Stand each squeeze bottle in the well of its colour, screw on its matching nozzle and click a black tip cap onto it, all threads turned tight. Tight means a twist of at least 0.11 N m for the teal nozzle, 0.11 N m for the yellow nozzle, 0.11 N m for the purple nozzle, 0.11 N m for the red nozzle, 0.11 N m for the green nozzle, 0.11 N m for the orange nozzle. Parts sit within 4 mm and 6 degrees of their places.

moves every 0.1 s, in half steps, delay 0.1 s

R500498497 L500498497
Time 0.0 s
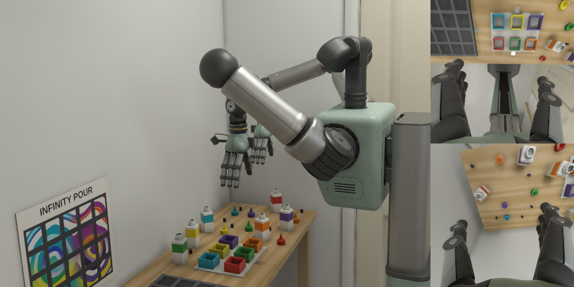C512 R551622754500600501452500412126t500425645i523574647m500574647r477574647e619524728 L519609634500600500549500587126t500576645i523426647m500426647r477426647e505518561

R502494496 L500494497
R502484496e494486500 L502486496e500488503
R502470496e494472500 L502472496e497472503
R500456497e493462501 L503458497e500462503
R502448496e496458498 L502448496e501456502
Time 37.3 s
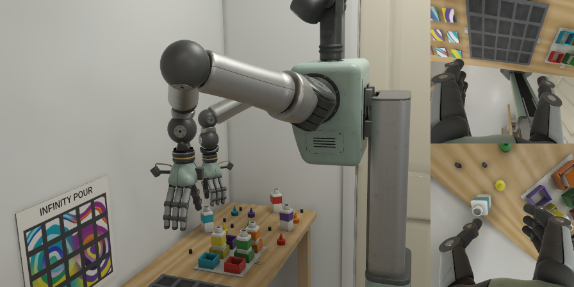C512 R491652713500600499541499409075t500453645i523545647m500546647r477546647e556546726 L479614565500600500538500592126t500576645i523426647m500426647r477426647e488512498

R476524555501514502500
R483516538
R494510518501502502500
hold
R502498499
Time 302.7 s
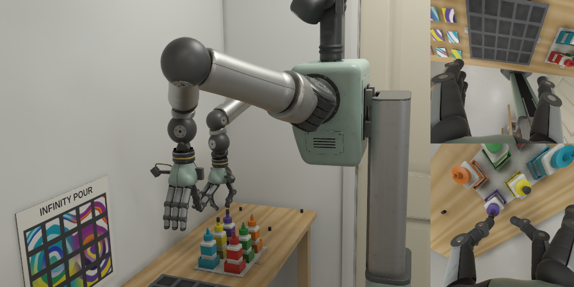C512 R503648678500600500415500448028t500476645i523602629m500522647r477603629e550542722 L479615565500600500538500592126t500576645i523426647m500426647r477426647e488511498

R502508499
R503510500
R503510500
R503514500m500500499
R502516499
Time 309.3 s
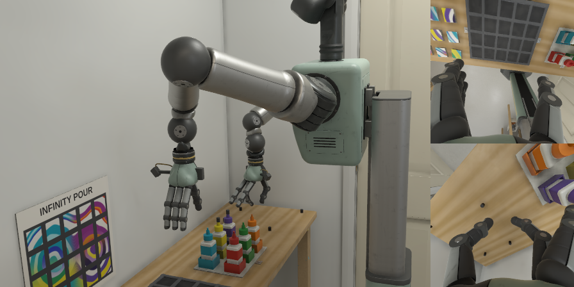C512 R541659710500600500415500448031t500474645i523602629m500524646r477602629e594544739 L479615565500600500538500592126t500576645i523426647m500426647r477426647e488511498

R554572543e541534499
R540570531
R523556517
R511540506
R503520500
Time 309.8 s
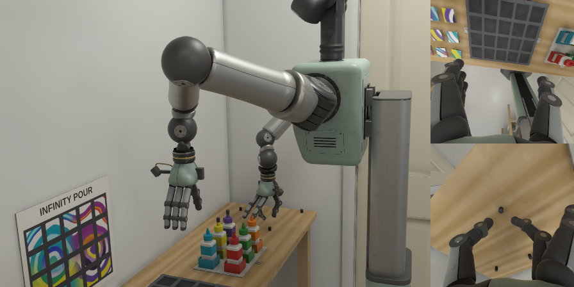C512 R550676718500600500415500448031t500474645i523602629m500524646r477602629e600551738 L479614565500600500538500592126t500576645i523426647m500426647r477426647e488511498

hold
hold
hold
hold
hold
hold
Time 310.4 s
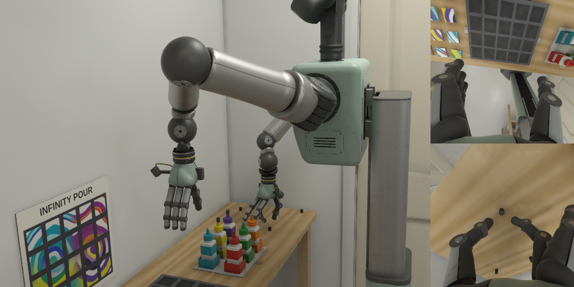C512 R550677718500600500415500448031t500474645i523602629m500524646r477602629e599552738 L479614565500600500538500592126t500576645i523426647m500426647r477426647e488511498

hold
R499498496
hold
hold
hold
R502514499t500503500m500497500
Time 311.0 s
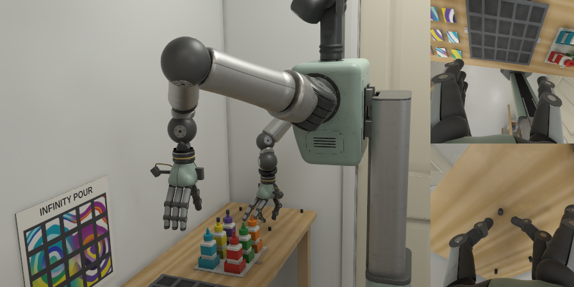C512 R550677717500600500415500448031t500474645i523602629m500524646r477602629e599552738 L479614565500600500538500592126t500576645i523426647m500426647r477426647e488511498

R503530497t500505500m500496500
R504532499m500496500e489522496
R502524499t500505500m500496500e493524495
R502518499t500505500m500496500
R502514499t500505500m500496500
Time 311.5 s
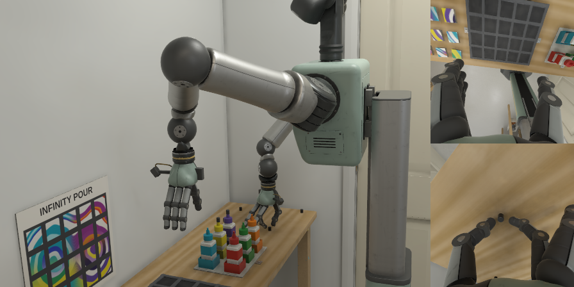C512 R550684717500600500415500448021t500480645i523602629m500518646r477602629e597557737 L479614565500600500538500592126t500576645i523426647m500426647r477426647e488511498

R503508500t500505500m500496500
R502502499t500505500m500496500
Rt500505500m500496500
Rt500505500m500496500
Rt500501500m500499500
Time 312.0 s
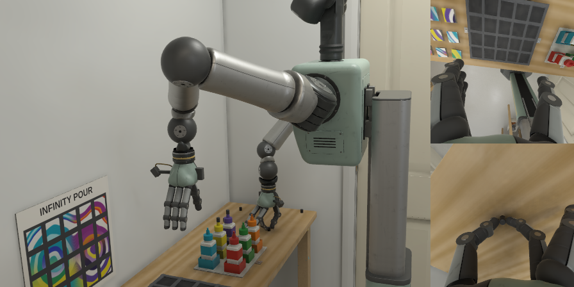C512 R550685717500600500415500448010t500486645i523602629m500514647r477602629e596557737 L479614565500600500538500592126t500576645i523426647m500426647r477426647e488511498

Rt500502499i500498502m500495498r500498502
Ri500495504r500496504
Rt500504499i500495505m500494498r500495504
Rr500494505
Rt500504499i500495504
R502494499r500494504
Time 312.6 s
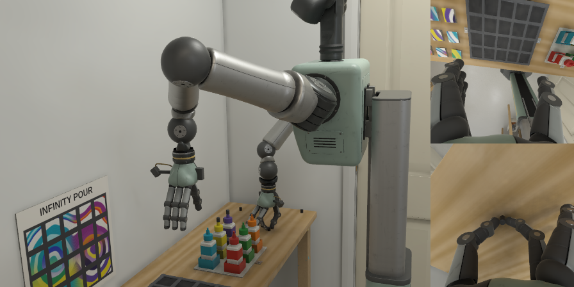C512 R550685717500600500415500448009t500486645i523597634m500513646r477597634e596557737 L479614565500600500538500592126t500576645i523426647m500426647r477426647e488511498

R499478493
R495456485
R488438468
R480426449
R472418434499500498500
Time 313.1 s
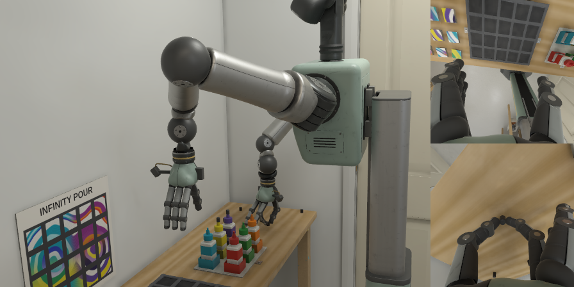C512 R548675712499600500415499448009t500487645i523594636m500513646r477591637e598553738 L479614565500600500538500592126t500576645i523426647m500426647r477426647e488511498

R467412425e459474501
R466416421
R466420418
R465426414
R462432411
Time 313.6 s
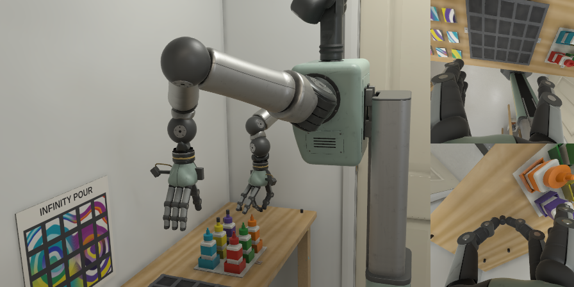C512 R539653692499600500415499448009t500487645i523594636m500513646r477591637e584548737 L479615565500600500538500592126t500576645i523426647m500426647r477426647e488511498

R465450414497500500500e410486475
R467472420e413488473
R477500440
R486516462
R494512481
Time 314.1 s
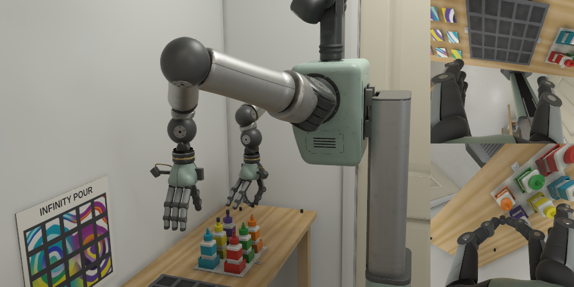C512 R530645672500600499415499448009t500487645i523594636m500513646r477591637e564547730 L479615565500600500538500592126t500576645i523426647m500426647r477426647e488511498

R502504496
hold
hold
hold
hold
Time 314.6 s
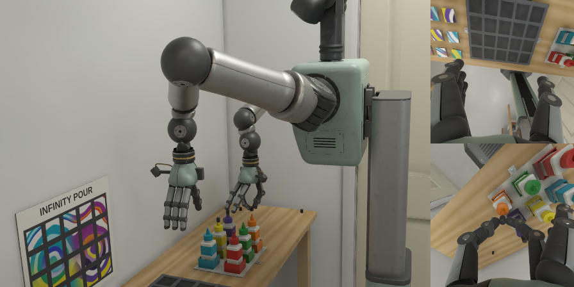C512 R530646670500600498415499448009t500487645i523594636m500513646r477591637e563547730 L479614565500600500538500592126t500576645i523426647m500426647r477426647e488511498

hold
hold
R504500502
hold
hold
hold
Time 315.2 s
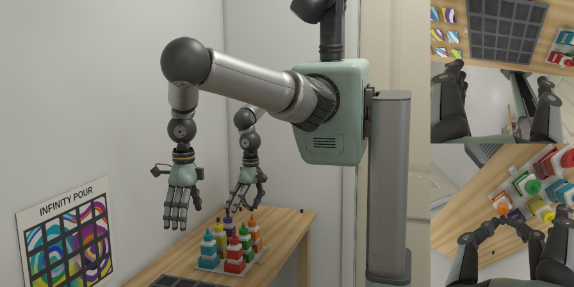C512 R530647671500600498415499448009t500487645i523594636m500513646r477591637e564548730 L479615565500600500538500592126t500576645i523426647m500426647r477426647e488511498

R500502500
R500506500
R501510502
R503512500
R503512500
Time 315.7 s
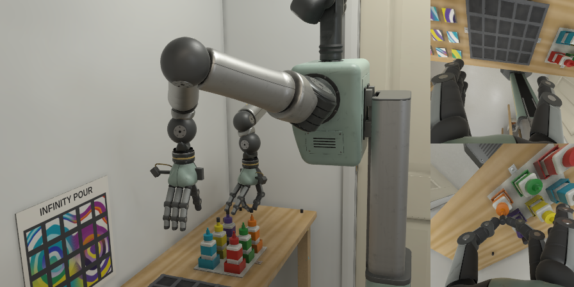C512 R530649671500600498415499448009t500487645i523594636m500513646r477591637e564549730 L479615565500600500538500592126t500576645i523426647m500426647r477426647e488511498

R502510499
R502508499
R503508500
R503510500
R502508499
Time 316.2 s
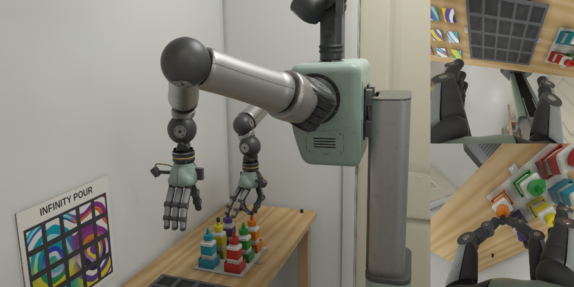C512 R530651671500600498415499448009t500487645i523594636m500513646r477591637e563551730 L479615565500600500538500592126t500576645i523426647m500426647r477426647e488511498

hold
hold
hold
R503488500
R503476500
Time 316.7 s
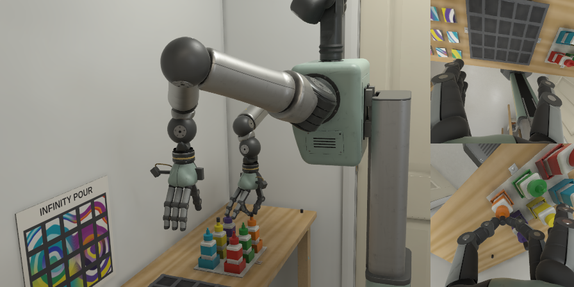C512 R530651671500600498415499448009t500487645i523594636m500513646r477591637e563550730 L479615565500600500538500592126t500576645i523426647m500426647r477426647e488511498

R503472500
R501476502
R503486500
hold
hold
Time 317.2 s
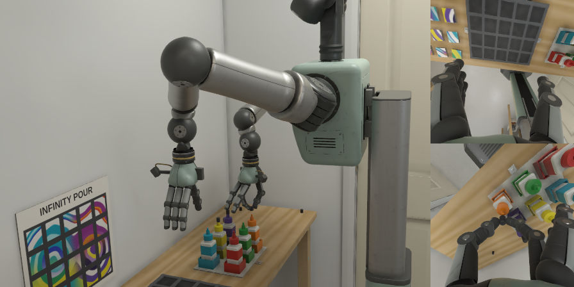C512 R530647671500600498415499448009t500487645i523594636m500513646r477591637e564548730 L479615565500600500538500592126t500576645i523426647m500426647r477426647e488511498

hold
hold
R502504499505500503500
R500508497508500506500
R502512496508500506500
R502512499
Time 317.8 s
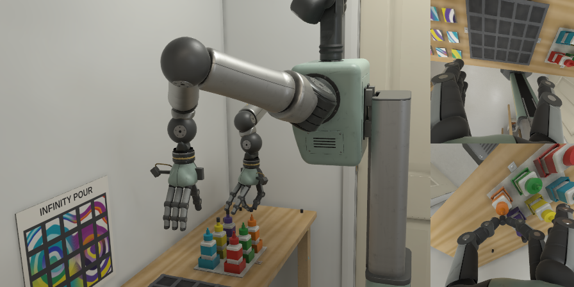C512 R529648671496600503415498448009t500487645i523594636m500513646r477591637e562549729 L479615565500600500538500592126t500576645i523426647m500426647r477426647e488511498

R502512499
R503510500
R503508500
R503508500
R502508499
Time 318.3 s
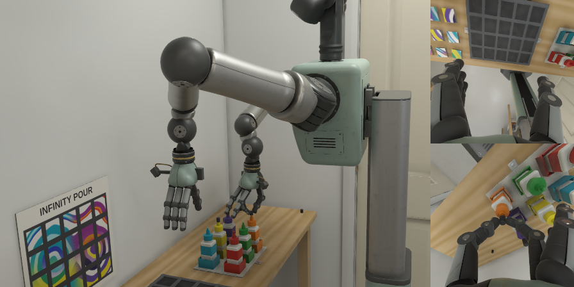C512 R529651671496600503415498448009t500487645i523594636m500513646r477591637e561551728 L479615565500600500538500592126t500576645i523426647m500426647r477426647e488511498

R502506499
R503504500
R503502500
hold
hold
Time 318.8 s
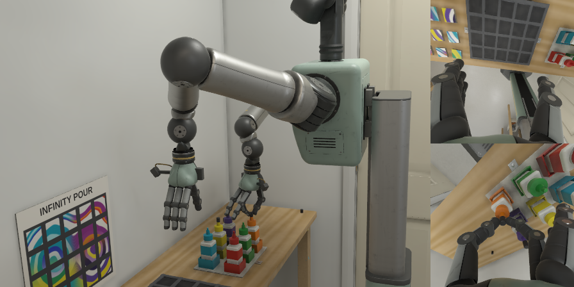C512 R529652671496600503415498448009t500487645i523594636m500513646r477591637e561552728 L479615565500600500538500592126t500576645i523426647m500426647r477426647e488511498

R503500500500502500500t500503499m500496499
Rt500501500m500499500
Rt500499500m500501500
hold
R501500502500498500500t500498500m500501500
R501496502m500501500
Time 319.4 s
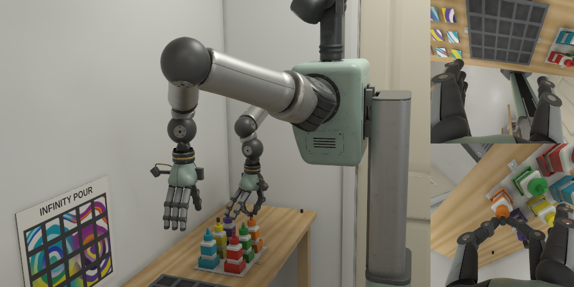C512 R530652671496600503414498448011t500486645i523594636m500515647r477591637e561552728 L479615565500600500538500592126t500576645i523426647m500426647r477426647e488511498

R503488500t500496500m500503500
R502482499t500492500i500503498m500506500r500504498e496482501
R502480499t500492500i500506495m500507500r500507495e493478498
R500478497i500507494m500505500r500508494e489472496
R489482491499500498500r500505495e479474491
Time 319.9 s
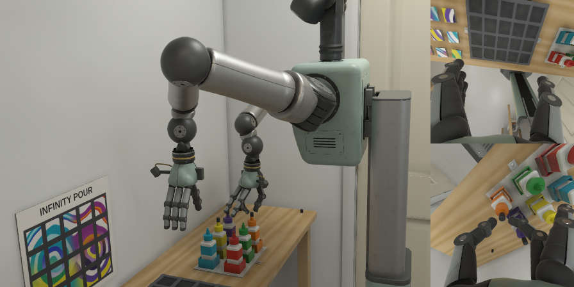C512 R529649671496600503415498448024t500479645i523597634m500520647r477597634e560547728 L479614565500600500538500592126t500576645i523426647m500426647r477426647e488511498

R477488486497500497500r500504497e474482488
R474498485496500495500e474492485
R481504487495500494500r500504497e481502487
R491502492r500504496
Rr500504496
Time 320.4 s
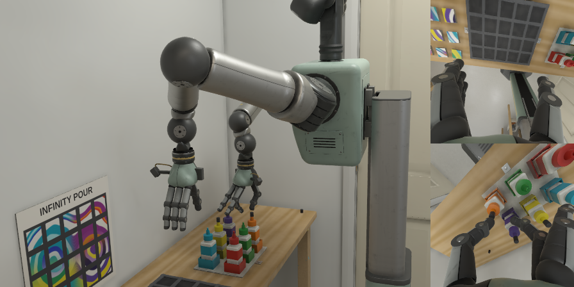C512 R524648667500600500415500448028t500477645i523597634m500522647r477599632e555545725 L479615565500600500538500592126t500576645i523426647m500426647r477426647e488511498

Rr500503497
hold
hold
hold
R503504500
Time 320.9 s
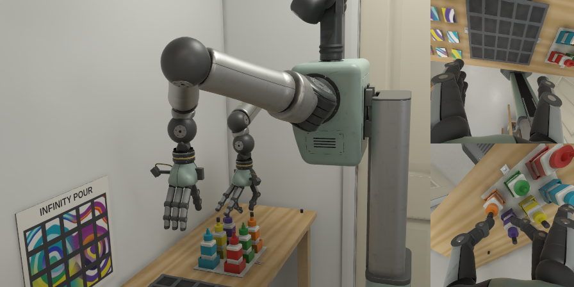C512 R524647667500600500415500448028t500477645i523598634m500522647r477602629e555545726 L479615565500600500538500592126t500576645i523426647m500426647r477426647e488511498

R504508502
R504510502
R504510502
R503512500
R503514500
